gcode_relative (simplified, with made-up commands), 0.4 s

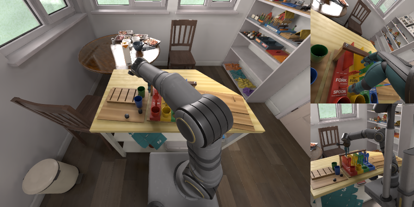R 489 168 200, -1 2 -100, 80 -60 -2, 68, tips 12 -1 104, 18 80 105, 3 80 105. Base. Head 0 52. Camera 15 159 644, 62 0 -78, 0 -100 0

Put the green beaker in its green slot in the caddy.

G91 G1 X62.1 Y56.4 Z-24.2 A-0.8 B-0.1 C13.3 S68.2
